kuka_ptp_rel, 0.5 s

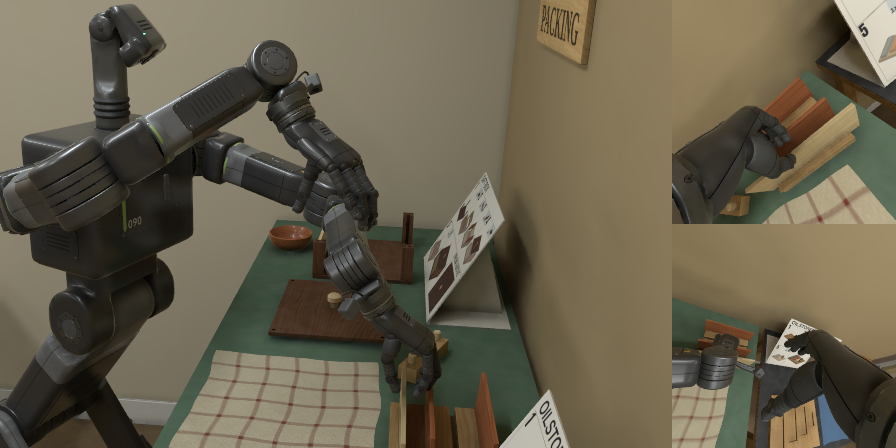R joints 111 30 -75 91 -105 96 -122, 520 -109 433, 0 0 -100, 100 0 0, 96, tips 15 -12 123, 21 106 124, 4 106 125, -13 107 122, -28 104 102. L joints 79 5 -87 64 43 -78 78, 616 -9 121, 0 0 -100, -97 -25 0, 21, tips 15 -29 124, 21 -64 126, 4 -64 125, -13 -65 122, -27 -67 110. Torso joints 338. Base. Camera 994 -1031 766, -43 84 -32, 89 46 3

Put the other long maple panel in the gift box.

L: PTP_REL {A1 -0.10, A2 0.47, A3 -0.01, A4 0.86, A5 -0.13, A6 -0.25, A7 0.31}
L: GRIP(20.7)
